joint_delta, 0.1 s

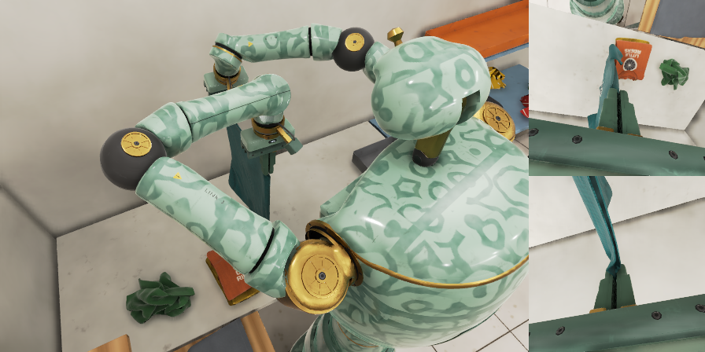R joints 114 -10 -122 45 -91 83 -138, 609 19 1311, 38 -3 -92, 25 97 7, 3. L joints 124 28 -103 121 145 -98 104, 318 92 1312, 2 7 -100, 24 97 7, 3. Torso joints 534. Base. Camera -131 412 1914, 54 -37 -75, -62 -78 -6

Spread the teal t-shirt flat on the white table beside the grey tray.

R505506511512485504507497 L538495470504505535471497 T475 B500500500
